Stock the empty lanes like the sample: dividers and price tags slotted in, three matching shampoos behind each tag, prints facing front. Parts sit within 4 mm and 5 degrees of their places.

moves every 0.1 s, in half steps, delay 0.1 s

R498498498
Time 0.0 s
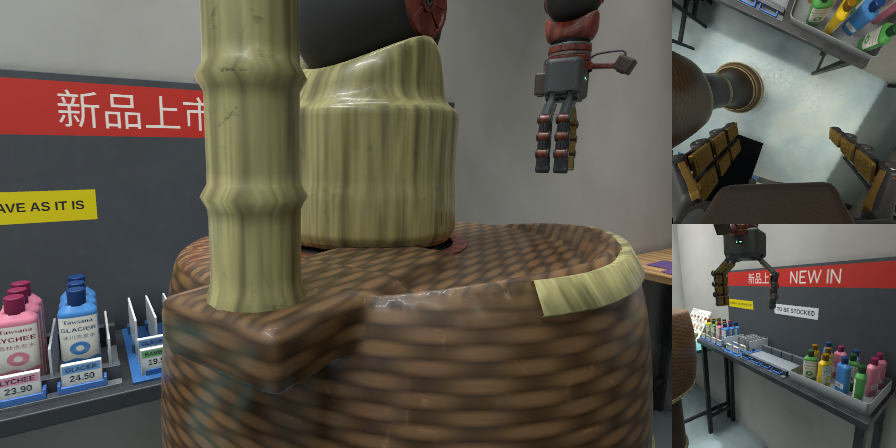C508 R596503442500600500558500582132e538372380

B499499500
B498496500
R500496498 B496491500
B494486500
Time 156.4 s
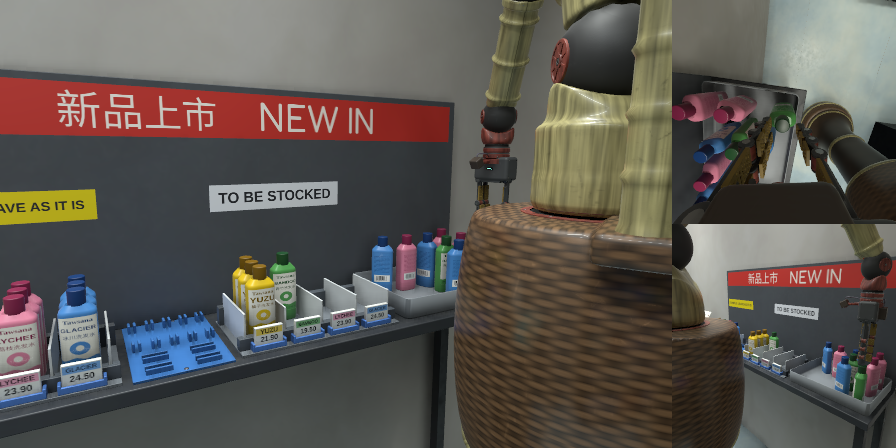C508 R599542534500600500565500424038e593393466

hold
R500500498
R496514498
R494530499
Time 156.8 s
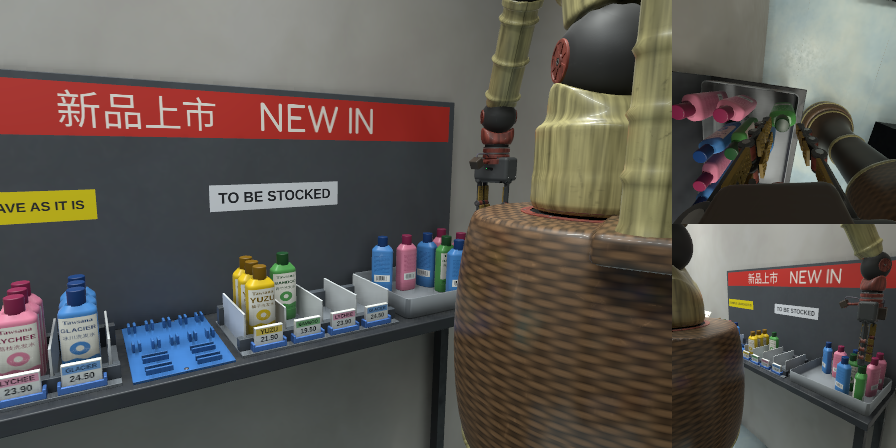C508 R599543534500600500565500424038e593394466

R494534499
R498528500
R500514496
hold
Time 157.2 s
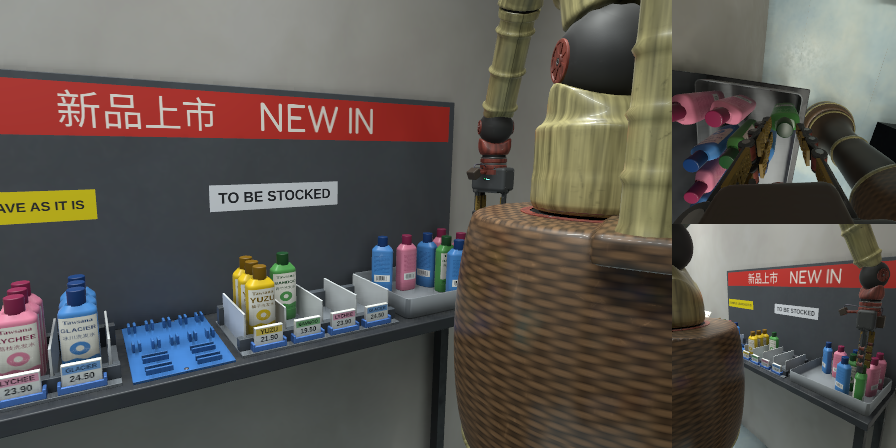C508 R598550534500600500565500424038e593398470

R500496496
hold
hold
hold
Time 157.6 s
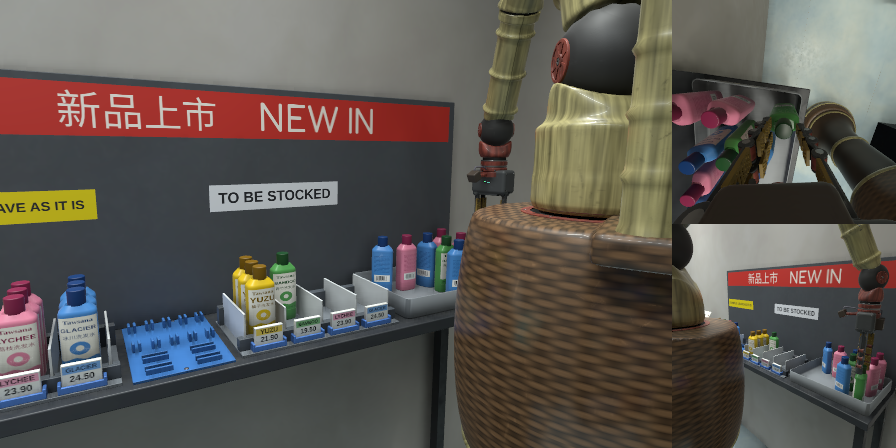C508 R598550534500600500565500424038e593398470

R500496498
R502496498
hold
R500496498
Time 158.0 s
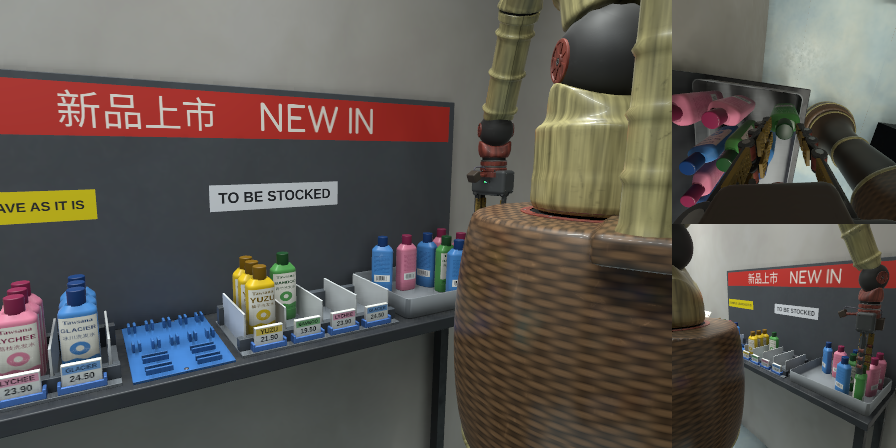C508 R598550534500600500565500424038e593398470

hold
hold
R500496496500500500480
hold
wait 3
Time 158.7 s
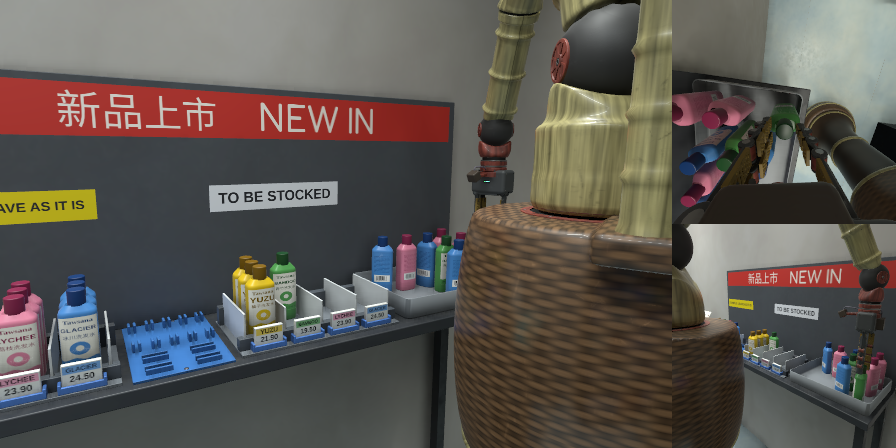C508 R598550534500600500565500424038e593398470

hold
hold
hold
hold
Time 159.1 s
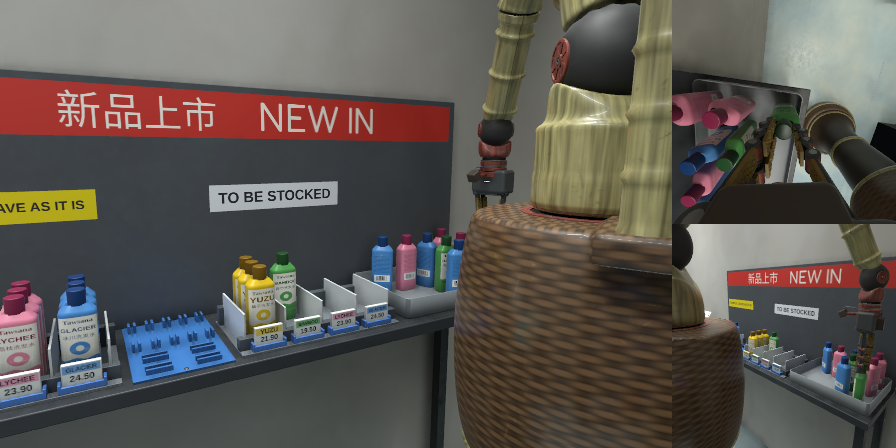C508 R598550534500600500565500424026e593398470

hold
R500484498
R500462498
R500430498
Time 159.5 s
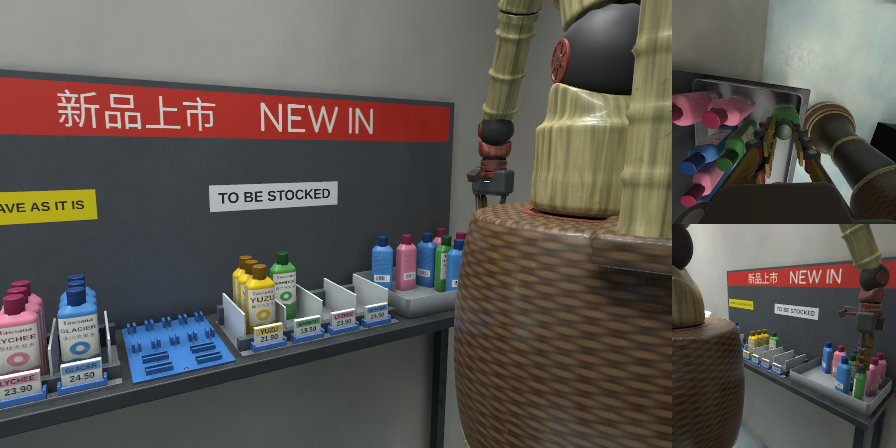C508 R598549534500600500565500424025e593396468

R502406496
R502390498
R500386498
R490388495500496500500
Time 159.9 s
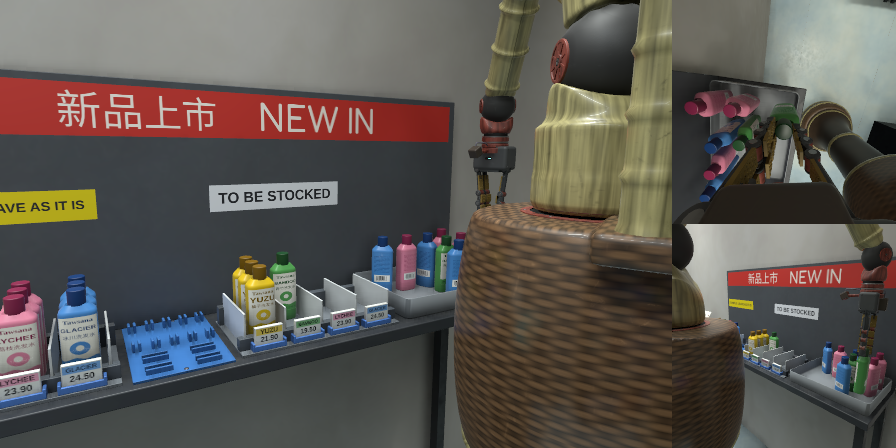C508 R598530534500600500565501424025e592385458

R471396485500490500500
R445416471500482500500
R420442458498474500500
R404468453498470500500
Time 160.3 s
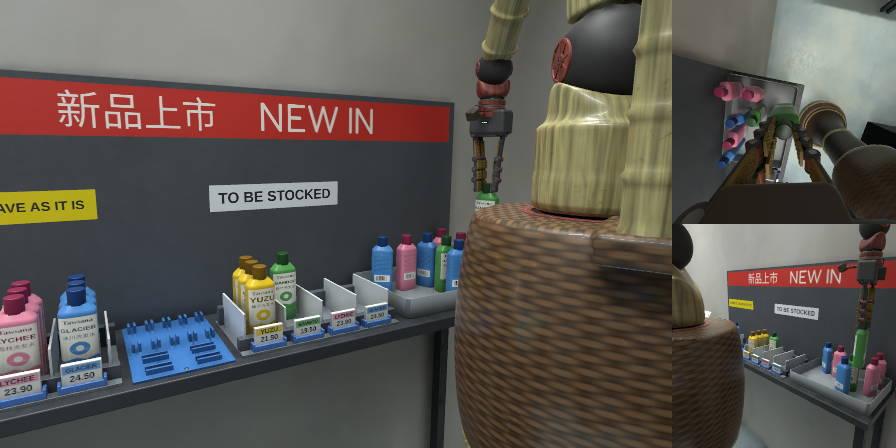C508 R590511530500600501572501431025e587376446

R398484452500466500500
R398494450500466500500
R398496450500466502500
R399496448500466502500
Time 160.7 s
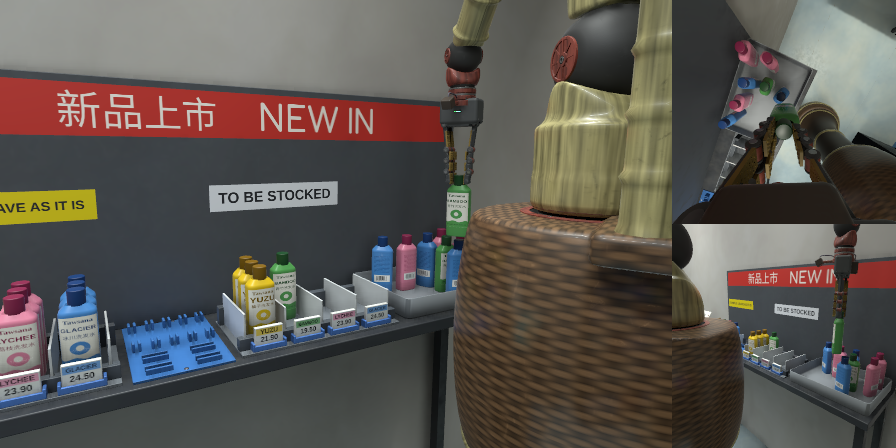C508 R571509522501600501585499447025e581373441

R401496448500466502500
R399496448498466502500
R398498450498466502500
R396498450500466502500
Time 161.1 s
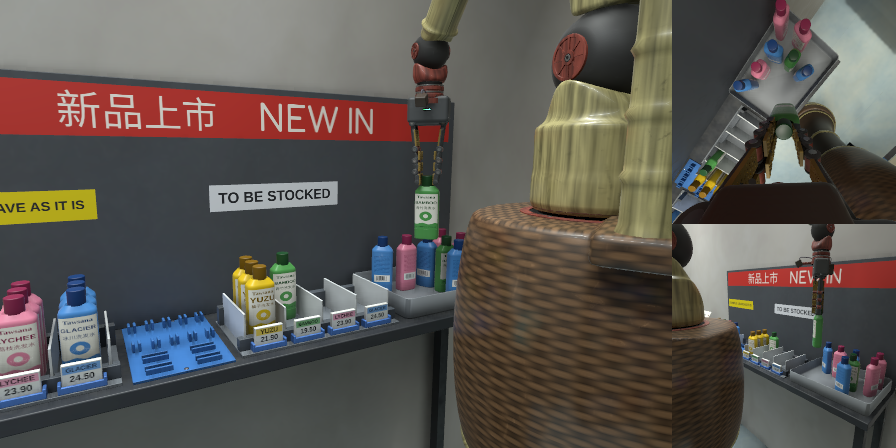C508 R550508512501600500595500469025e574372435

R398498450500466502500
R399496448500466502500
R398496450500466502500
R396496450500466502500
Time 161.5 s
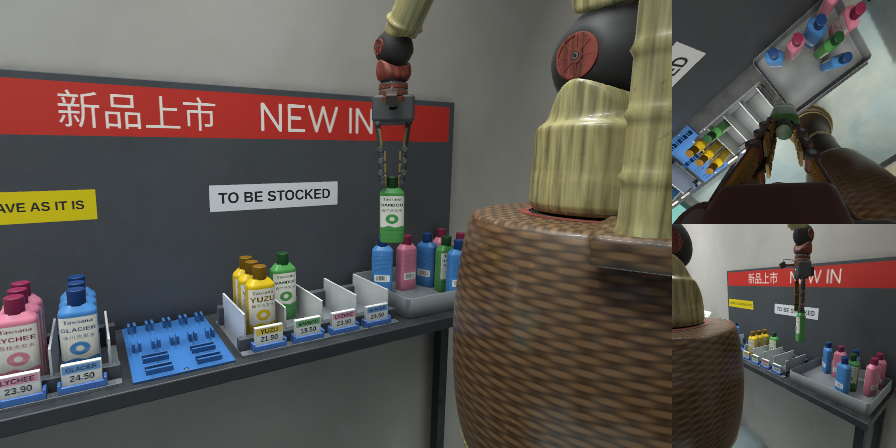C508 R526509500501600500600499496025e565372430

R396496450500466502500
R398496450500466502500
R398496450500466502500
R398504450498466502500
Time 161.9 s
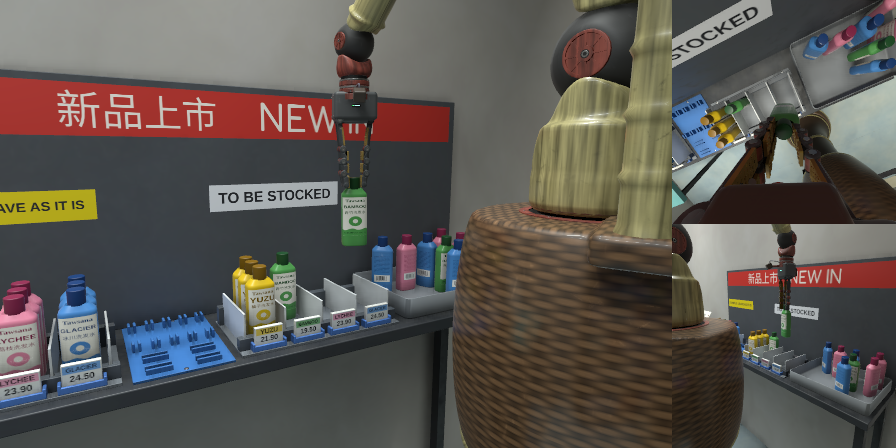C508 R504508490501600501598499520025e556373428

R400512452498466502500
R408532457500468502500
R419556462500472502500
R441576470500480502500
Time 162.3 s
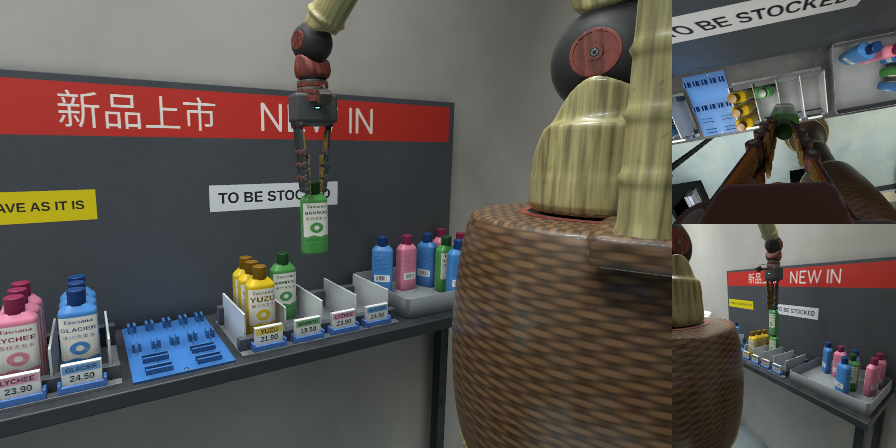C508 R486512482501600500591499540025e547376428

R464584480500488502500
R483580490500492502500
R494570495
R500554500
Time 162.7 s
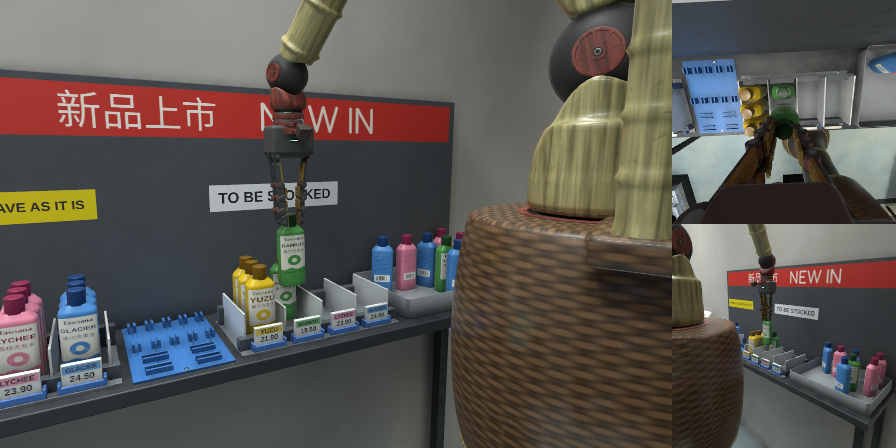C508 R476529477501600500587499550025e536385432

R502538500
R502522500
R504510498
hold
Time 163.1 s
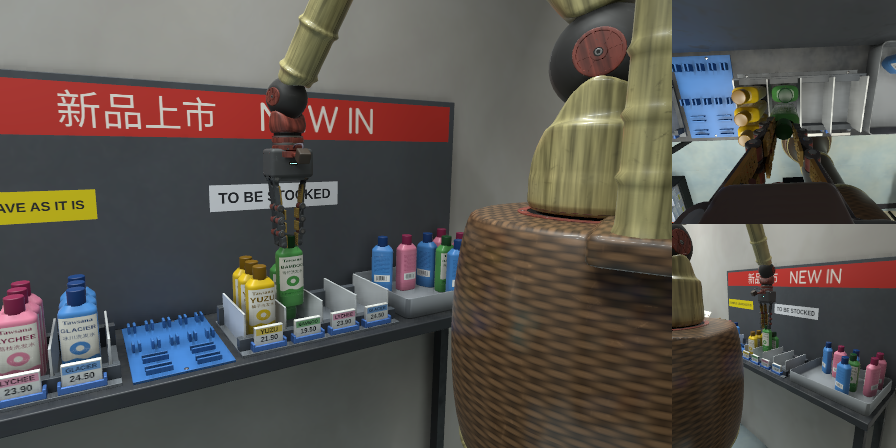C508 R476539477500600500586500550025e531390435

hold
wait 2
R504496502
hold
hold
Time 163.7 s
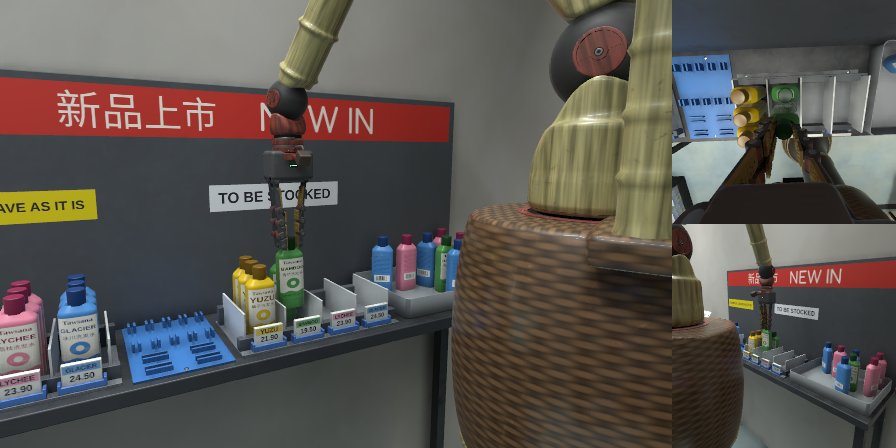C508 R476539477500600500586500550025e532390435

hold
R502508502
R499522506
R501532506
R499532506
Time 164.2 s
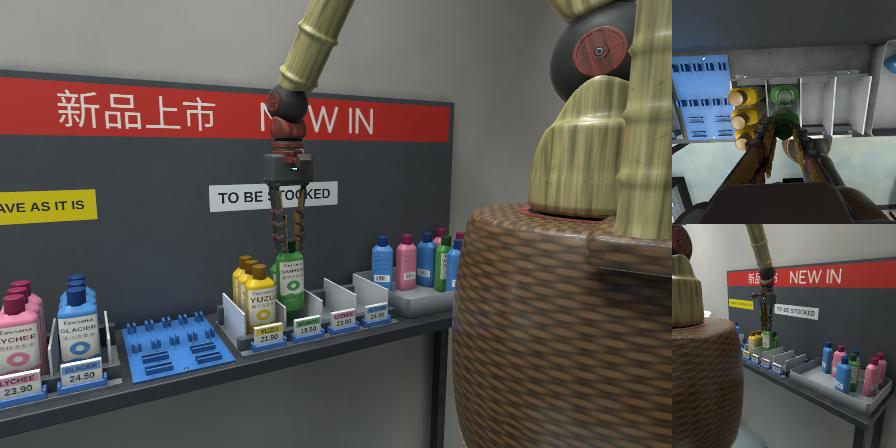C508 R476542478500600500586500550025e529393437

R502528502
R504522498
R504514498
R502508498
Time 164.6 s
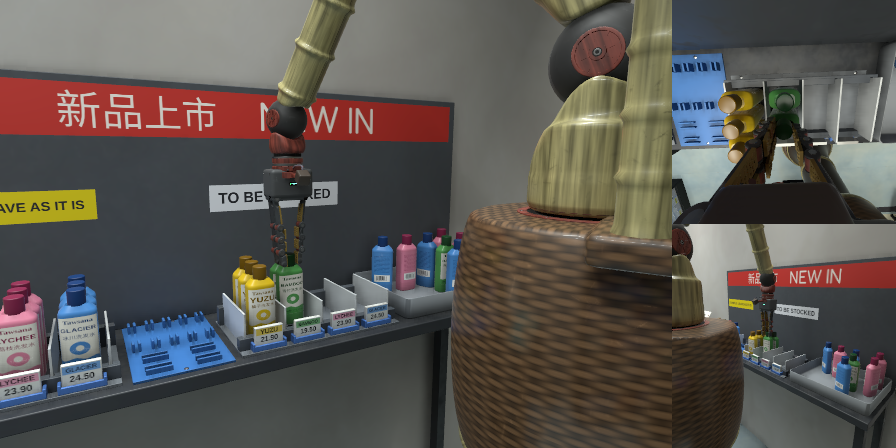C508 R475548478500600500586500550025e527396439

R502502500
hold
hold
R502496500
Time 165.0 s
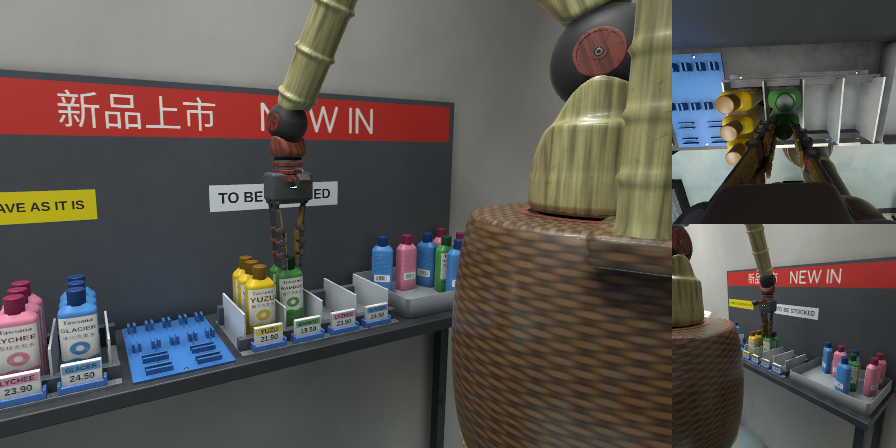C508 R476550478500600500586500550025e527397439

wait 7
R502496500500500500512
hold
hold
hold
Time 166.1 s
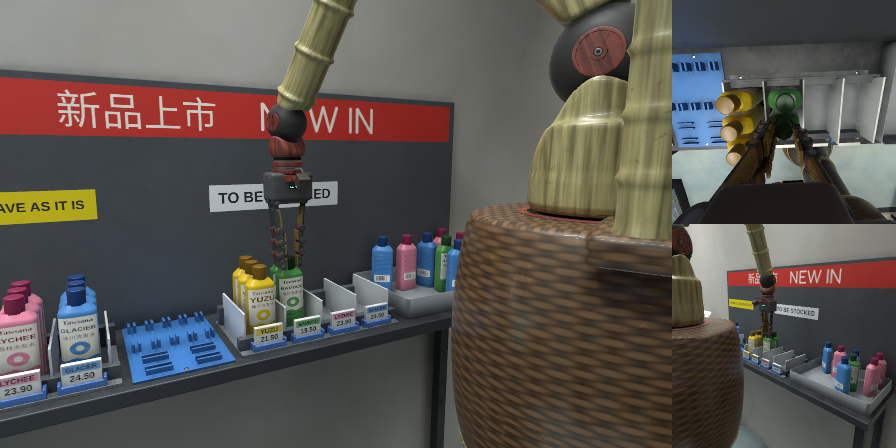C508 R475550478500600500586500550025e527397439

hold
hold
hold
hold
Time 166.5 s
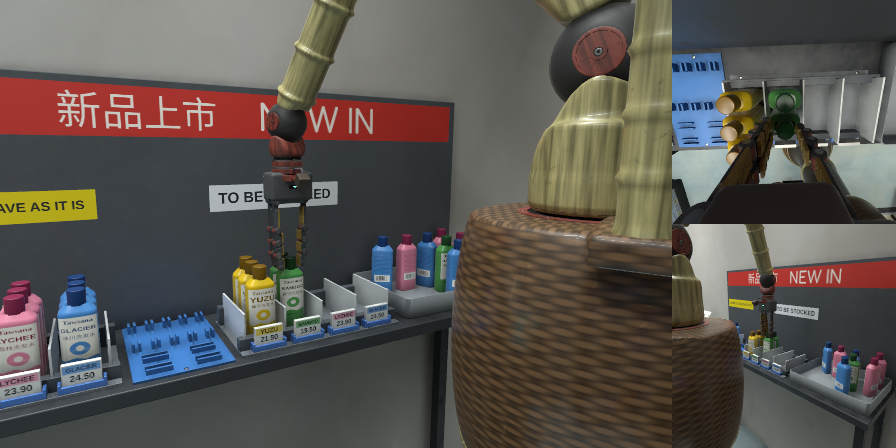C508 R475549478500600500586500550038e527397439

R504492500
R504474500
R512454505
R538450522
R568458543
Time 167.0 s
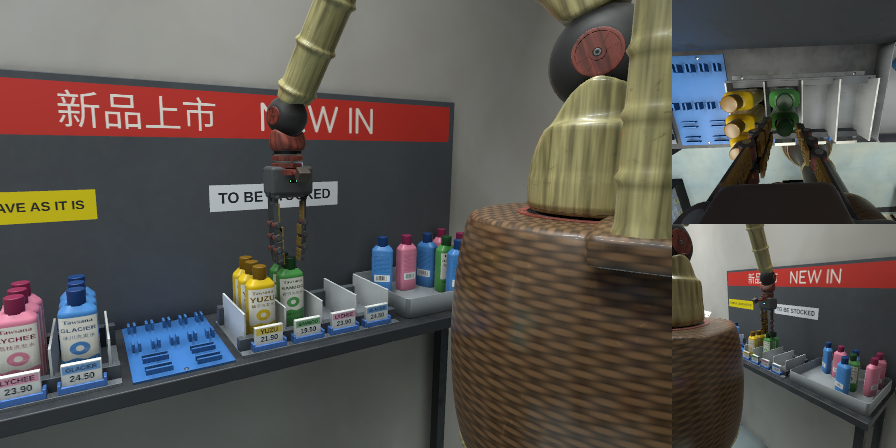C508 R476545479500600500586500550038e529394438

R589474559
R596486566
R596496566
R594498563
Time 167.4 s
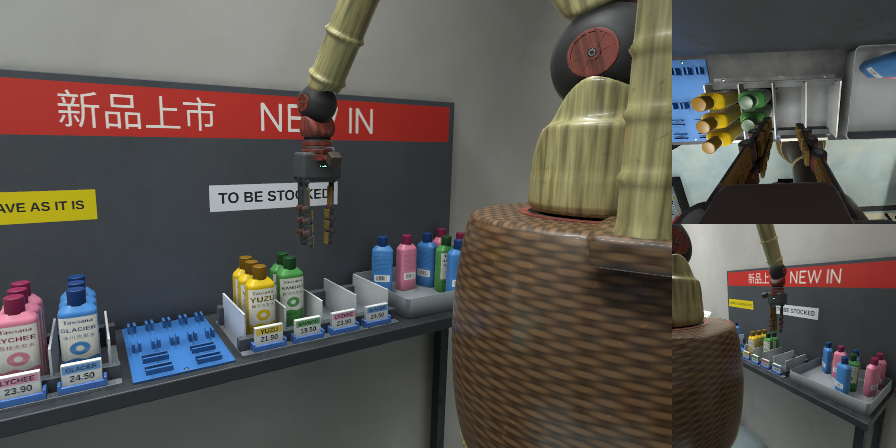C508 R492539489499600500586501551038e540389442

R594498563
R596496564
R598496562
R596498562
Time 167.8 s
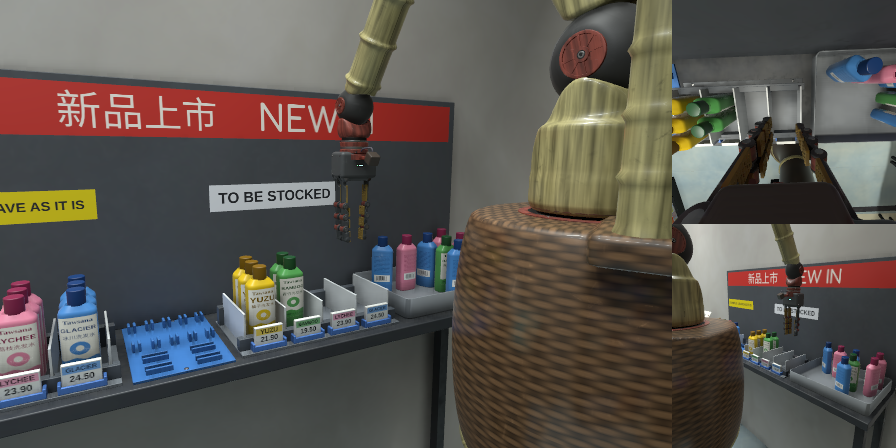C508 R514539505499600500586501550038e552388450

R594498563
R594498563
R594496563
R597498562
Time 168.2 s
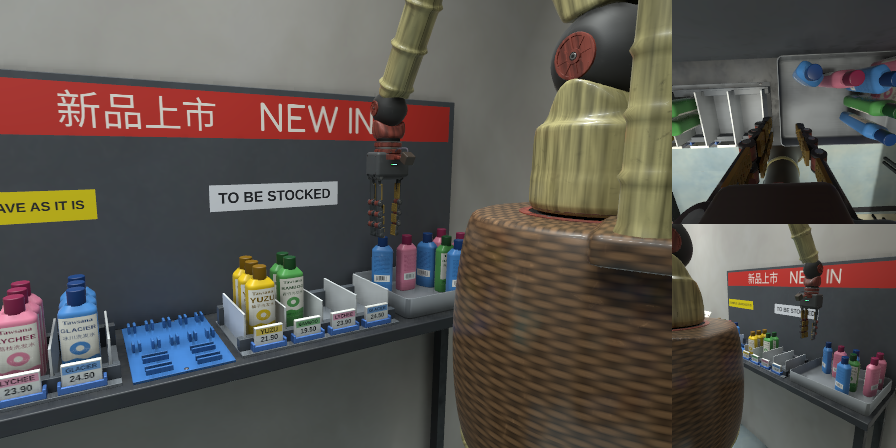C508 R532539517499600500586501550038e560389456

R595498561
R595496561
R595498561
R593498559
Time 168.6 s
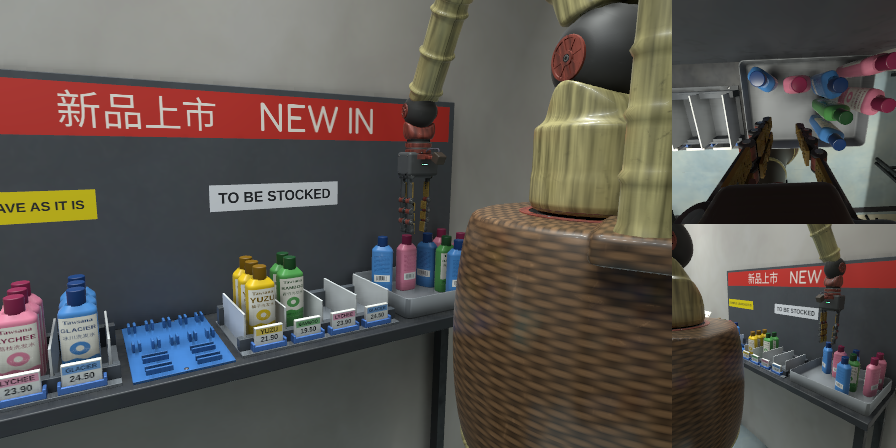C508 R552539531499600500586501551038e570392463

R581500554
R568500545
R544508526
R523512514
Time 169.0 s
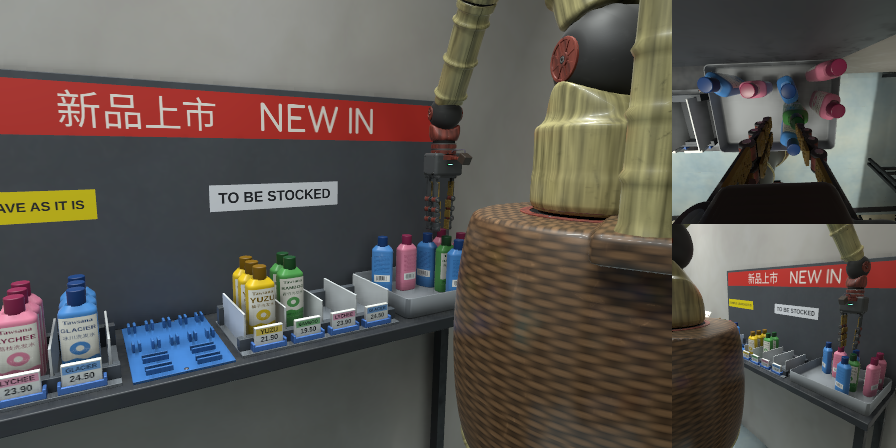C508 R569540542499600499586501551038e578396469

R508510503
hold
R500498496
hold
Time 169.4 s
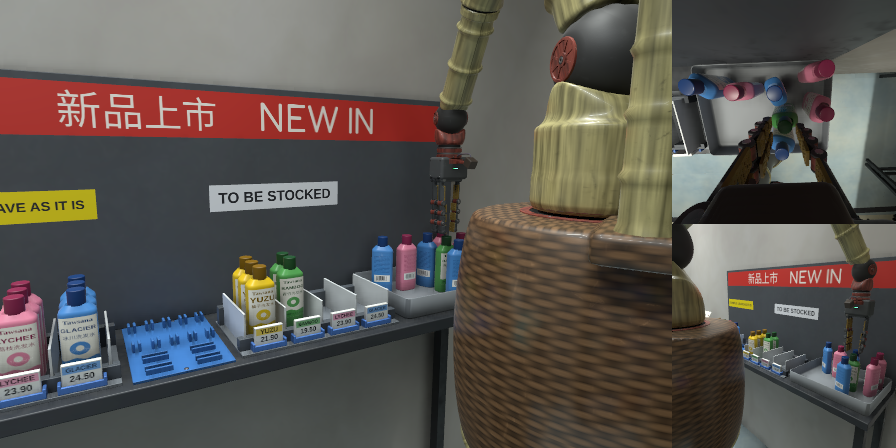C508 R572542545500600500586500551038e580398471

hold
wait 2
R498496496
R497496494
hold
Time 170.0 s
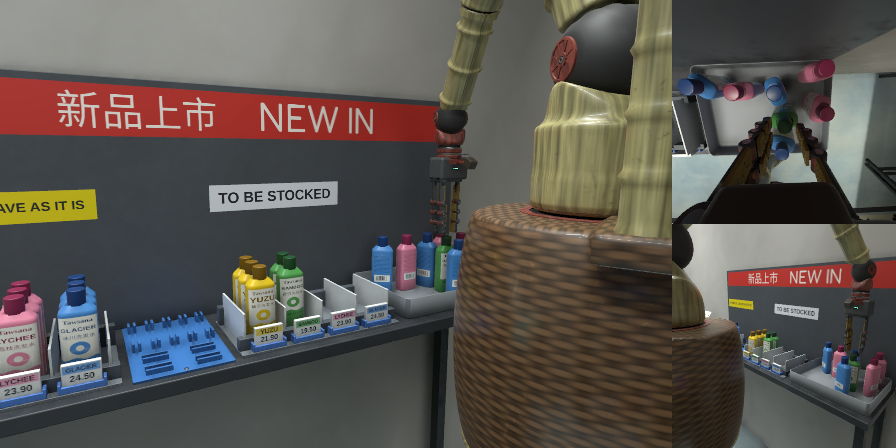C508 R572542545500600500586500550038e579398471

hold
hold
R505514494500496500500
R505530494500494500500
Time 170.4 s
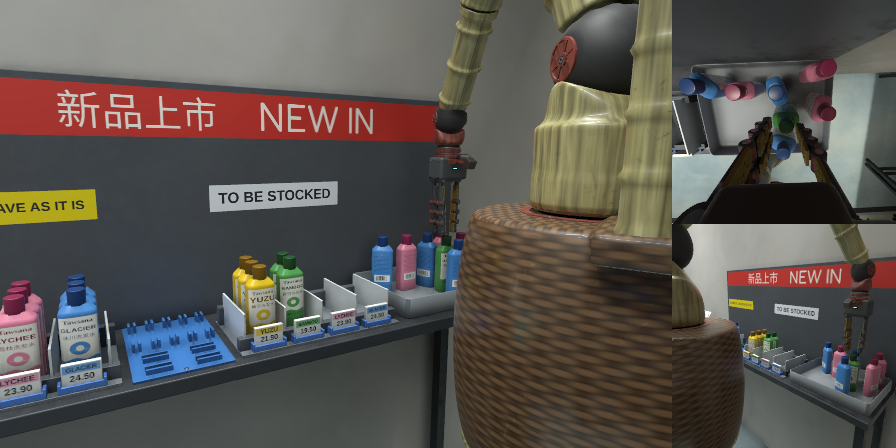C508 R572542544500600500586500551038e579398471

R505538494
R502528498
R500514496
R501502494
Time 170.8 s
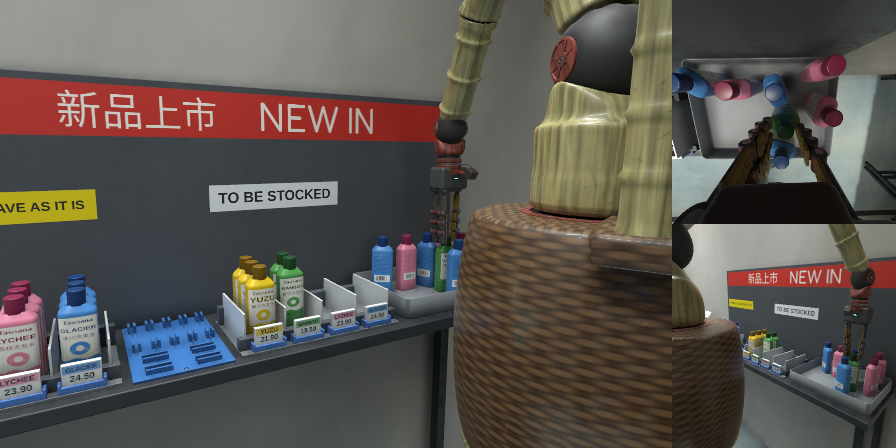C508 R572550544500600500585500553038e579402475

hold
hold
R500496498500500500481
hold
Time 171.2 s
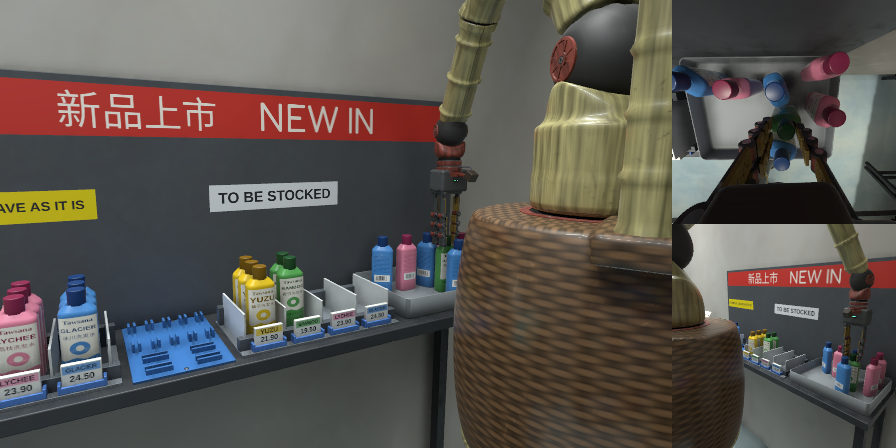C508 R572550544500600500585500553038e579402474

hold
hold
hold
hold
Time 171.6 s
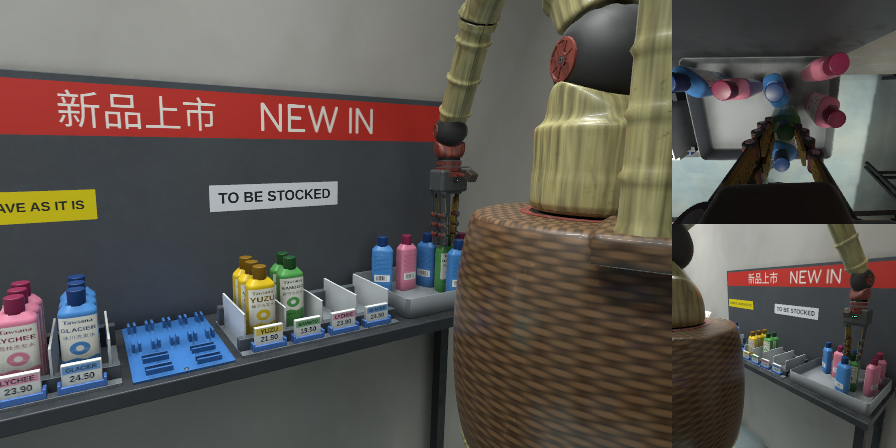C508 R572550544500600500585500553028e579402475

hold
hold
R500492498500500500492
R500472498
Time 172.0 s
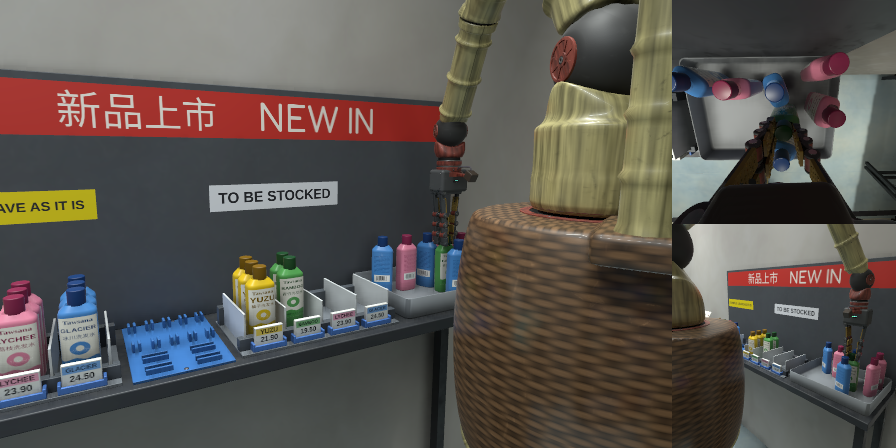C508 R572550544500600500585500553025e579402474

R500446498
R502418496
R501400494
R495390491
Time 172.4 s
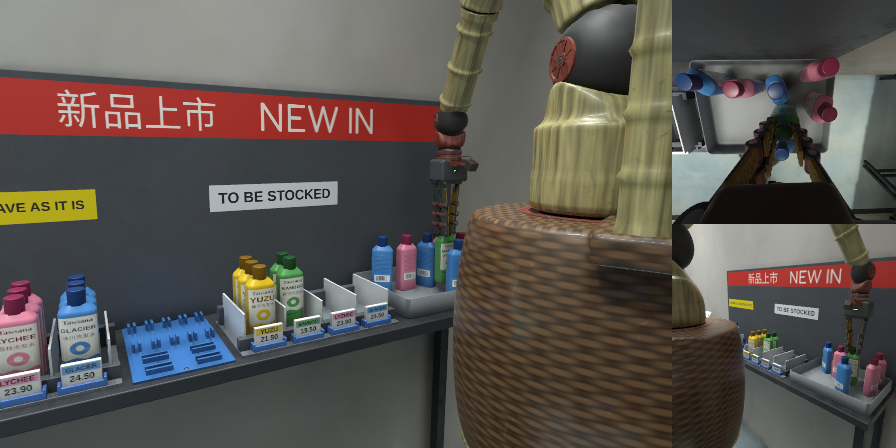C508 R573539544500600500585500553025e580394468

R483392484
R459412466
R435436447
R420462432500502500500
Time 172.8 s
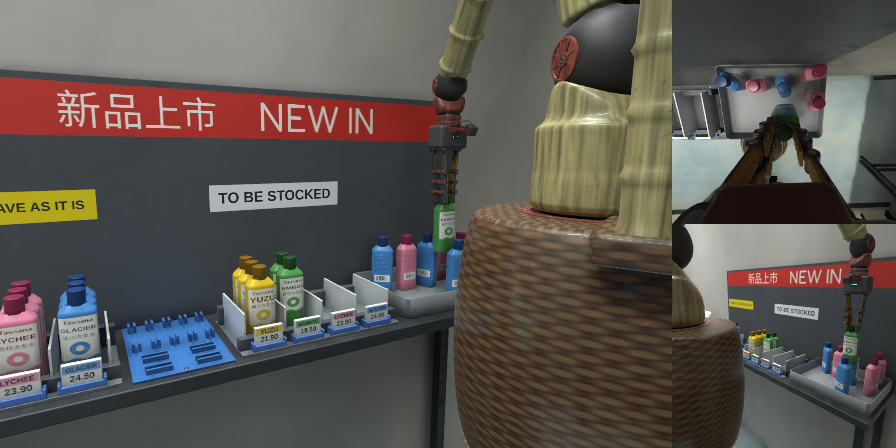C508 R567519539500600500585500553025e577383456

R415480427
R415492425
R417494428
R417496426
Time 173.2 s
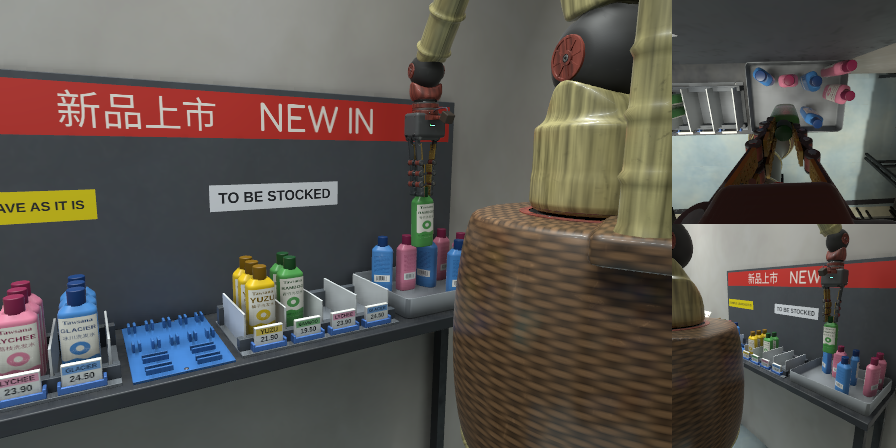C508 R549516524501600501585499552025e570378446

R415496425
R413496425500502502500
R413496425
R415496427
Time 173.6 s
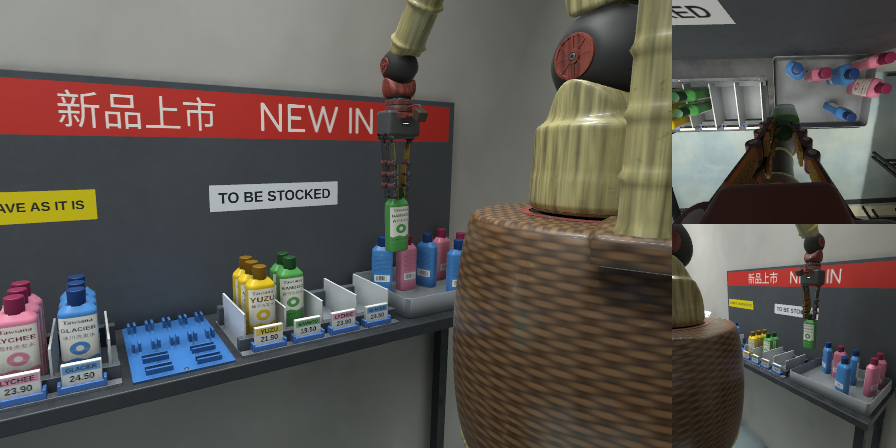C508 R533516511501600501586499551025e565376440

R415496427
R415496427
R415496425
R415496425498502502500
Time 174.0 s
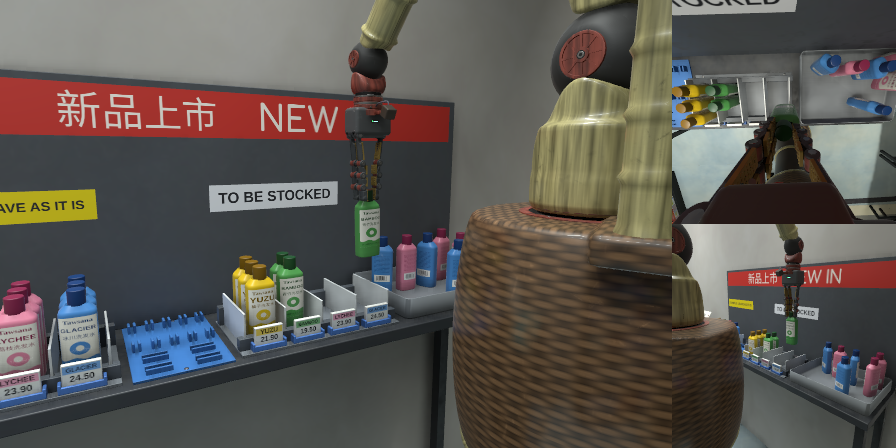C508 R515516496501600501586499551025e559375433

R413496427
R413498427
R415502427
R416512430
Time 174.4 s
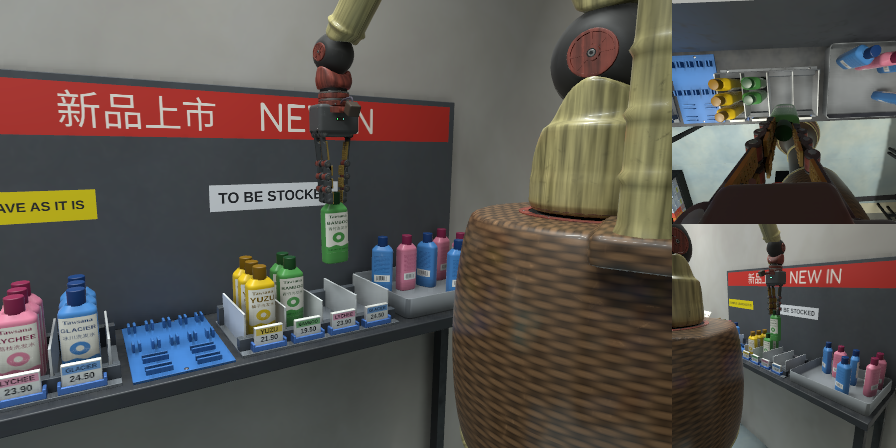C508 R494516479501600500586499550025e550375426

R424526436500502502500
R452552459
R482574482
R500576498
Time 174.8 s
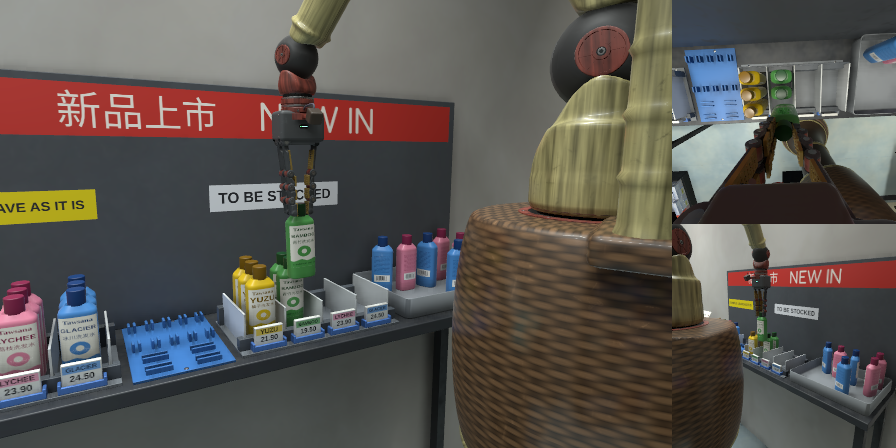C508 R481525468501600500587499550025e540381427

R504562502
R504544502
R504530498
R502514498
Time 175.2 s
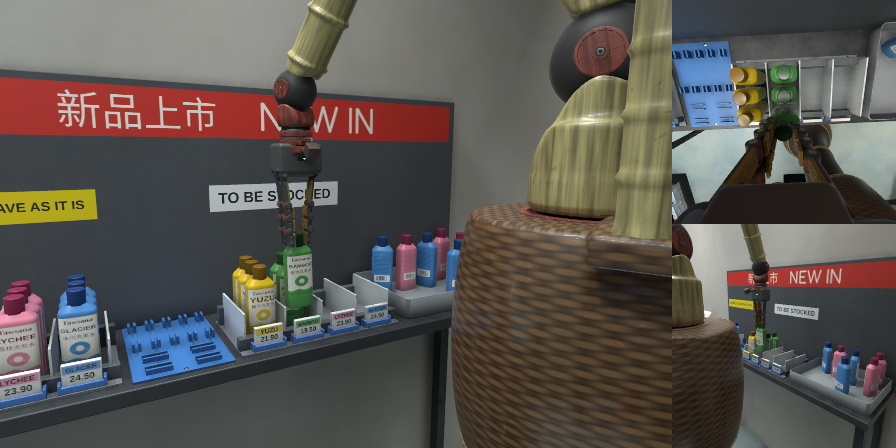C508 R481537468500600500587500550025e535387430

hold
hold
hold
hold
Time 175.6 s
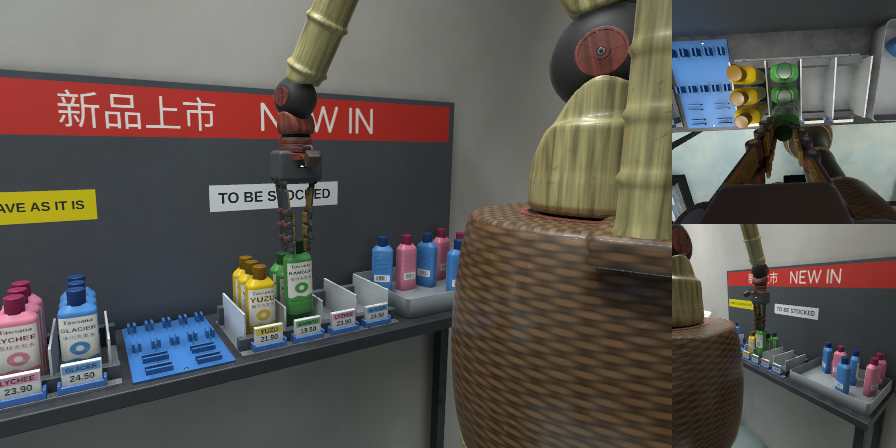C508 R481539468500600500587500550025e534387431

hold
R506496505
hold
hold
hold
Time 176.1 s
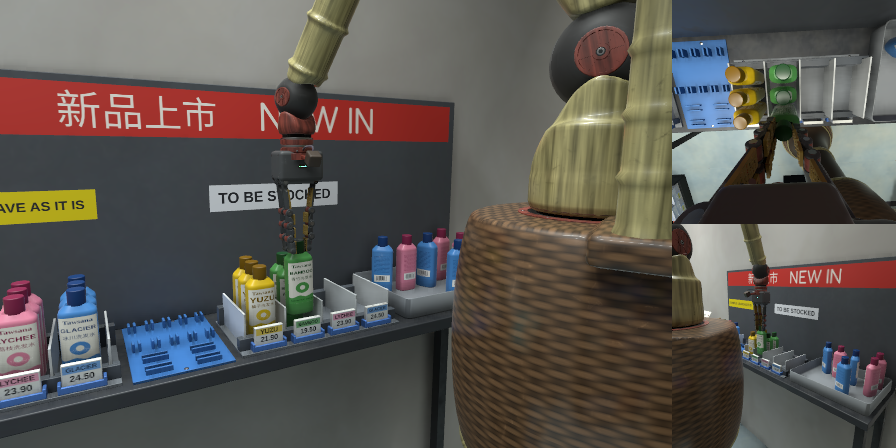C508 R481539468500600500587500550025e535387431

R502510502
R500524504500498500500
R500534504
R498532504
R502528500
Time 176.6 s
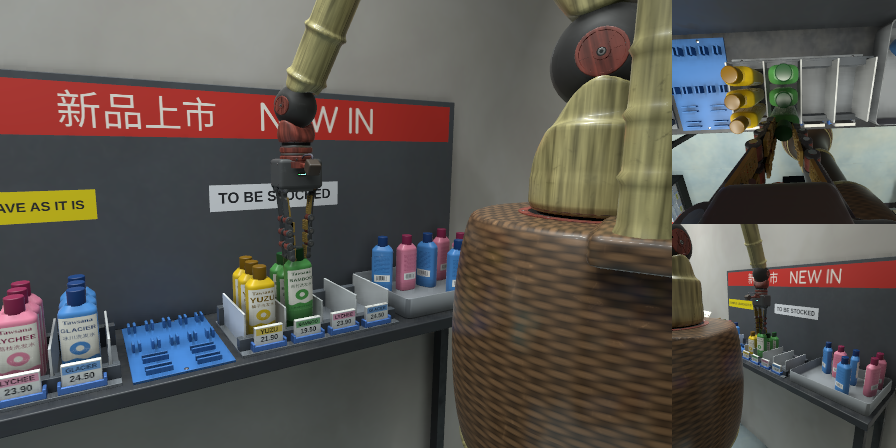C508 R481544469500600500586500550025e532390433

R504522500
R504516498
R504508500
R502502500
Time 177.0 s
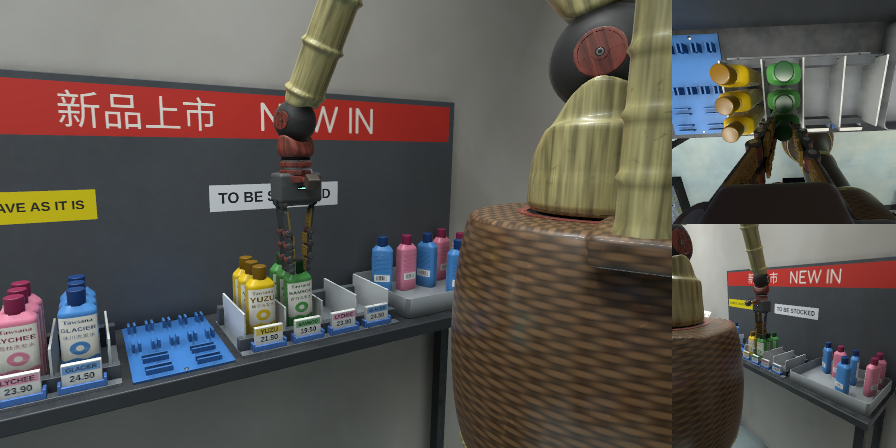C508 R481550469500600500586500550025e529394435

hold
hold
R502496500
hold
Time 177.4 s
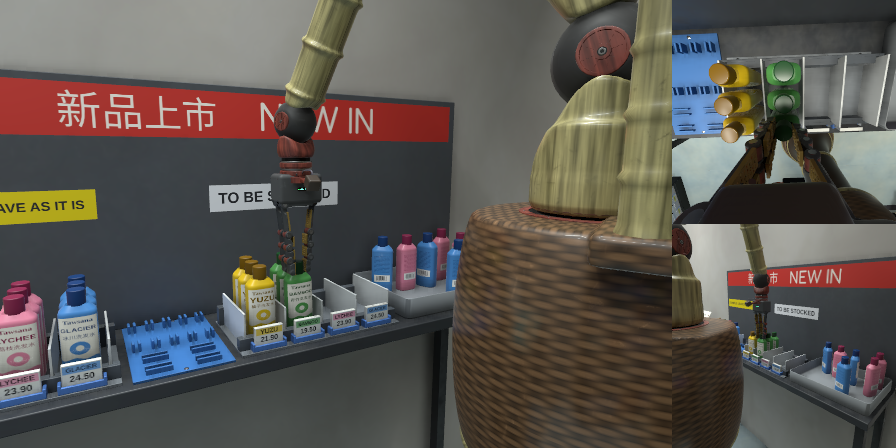C508 R481550469500600500586500550025e529394435

hold
hold
R504498500500500500512
hold
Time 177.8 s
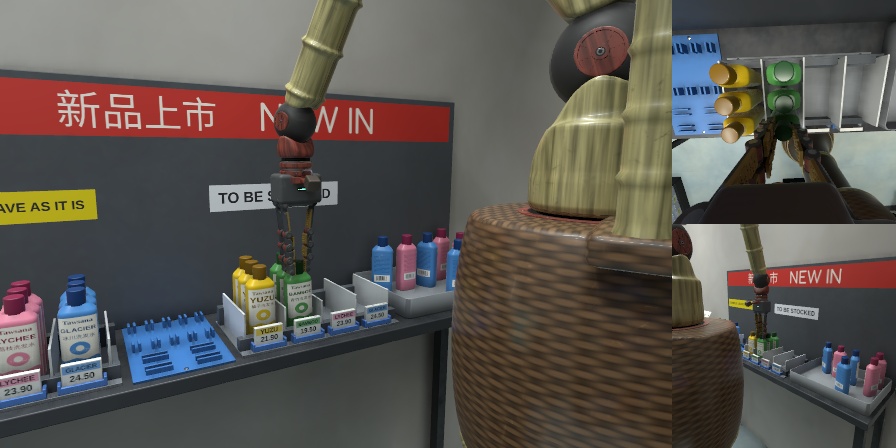C508 R481550469500600500586500550025e529394435

hold
hold
hold
hold
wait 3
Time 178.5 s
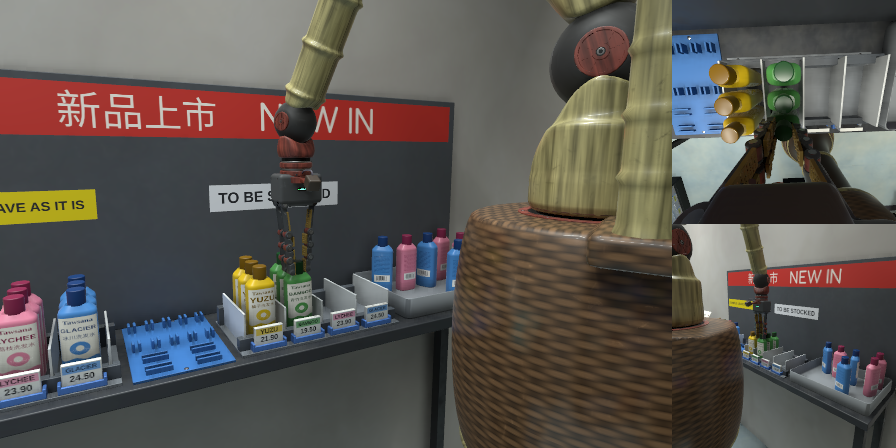C508 R481550469500600500586500550028e529394435

hold
R502496500
R502480500
R502458500
